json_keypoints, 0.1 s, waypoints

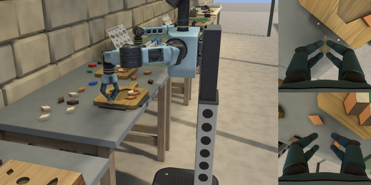R 393 -388 115, 0 0 -100, 45 -89 0, 31, tips 19 -24 131, 19 23 131, -19 24 131, -19 -24 131. L 405 227 85, 0 0 -100, -85 -53 0, 6, tips 19 12 130, 19 -10 130, -19 -11 130, -19 12 130. Base. Camera -93 1655 672, 22 -91 -35, -97 -23 -1
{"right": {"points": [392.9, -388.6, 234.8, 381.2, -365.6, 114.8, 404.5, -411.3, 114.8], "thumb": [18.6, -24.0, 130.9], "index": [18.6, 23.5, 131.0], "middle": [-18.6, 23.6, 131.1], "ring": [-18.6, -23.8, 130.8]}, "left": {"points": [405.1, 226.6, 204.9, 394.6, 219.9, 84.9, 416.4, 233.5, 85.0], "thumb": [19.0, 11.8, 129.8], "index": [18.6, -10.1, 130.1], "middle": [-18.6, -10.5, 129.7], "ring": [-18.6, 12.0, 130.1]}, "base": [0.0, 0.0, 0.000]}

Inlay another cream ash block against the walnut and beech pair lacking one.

{"right": {"points": [392.6, -390.0, 235.0, 381.2, -366.4, 115.0, 404.4, -412.8, 114.9], "thumb": [18.4, -23.6, 130.9], "index": [18.6, 23.7, 130.8], "middle": [-18.6, 23.7, 130.9], "ring": [-18.6, -23.9, 130.7]}, "left": {"points": [380.8, 141.8, 211.5, 370.8, 139.2, 91.6, 390.4, 143.5, 91.5], "thumb": [19.0, 3.3, 125.9], "index": [18.6, 5.9, 122.1], "middle": [-18.6, 3.9, 123.1], "ring": [-18.6, -4.0, 122.6]}}
